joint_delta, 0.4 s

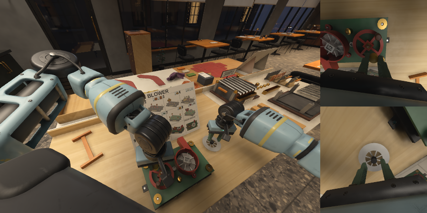R joints 101 21 -87 71 -102 84 -145, 589 -126 53, 0 0 -100, -27 96 -1, 37. L joints 128 30 -111 134 88 -73 -46, 325 103 130, 0 1 -100, -52 85 1, 23. Torso joints 422. Base. Camera 185 30 558, 71 27 -65, 36 -93 0

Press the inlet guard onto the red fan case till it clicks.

R500500500500500500500500 L487451515474500501520477 B500500500
